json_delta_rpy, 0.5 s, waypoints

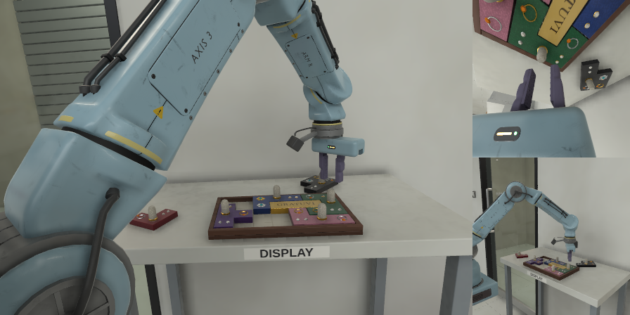R 499 -344 87, 0 0 -100, 73 69 0, 26. Camera -127 -173 284, 97 5 -23, 4 -100 -6

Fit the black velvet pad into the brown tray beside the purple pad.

{"arm": {"position": {"x": 136.7, "y": -3.5, "z": -0.3}, "rotation": {"roll": 0.1, "pitch": 0.0, "yaw": -4.4}, "grip": 0.46}}
